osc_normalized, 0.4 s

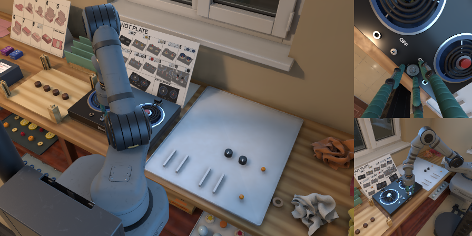R 422 331 76, 0 0 -100, 100 -1 0, 48. Base. Camera -228 -316 982, 62 35 -70, 50 -87 1

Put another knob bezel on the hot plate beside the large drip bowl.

[-0.001, -0.001, 0.069, 0.000, 0.000, 0.000, 0.04, 0.000, 0.000, 0.000]
